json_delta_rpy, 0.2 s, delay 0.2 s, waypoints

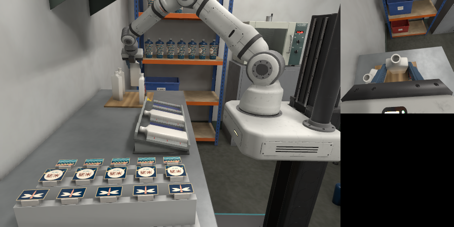R 600 -503 178, -2 -66 -75, -100 2 1, 58. Base. Camera 405 809 383, -1 -94 -35, -100 0 2

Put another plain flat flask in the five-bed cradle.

{"arm": {"position": {"x": -43.5, "y": 21.4, "z": 38.9}, "rotation": {"roll": 8.6, "pitch": 7.1, "yaw": 10.3}, "grip": 0.44}}
